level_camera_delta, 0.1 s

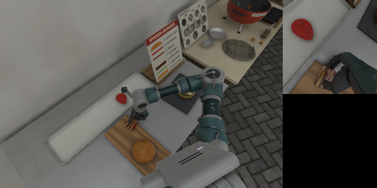R -17 846 399, -40 82 -40, 52 57 64, 35, tips 15 22 124, 24 72 125, 6 72 125, -10 40 66, -21 39 60. Base. Camera 878, 3 83 56, 100 -4 0

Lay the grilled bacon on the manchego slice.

R499494500497500503499t500500500m500500500r499500500l500500500
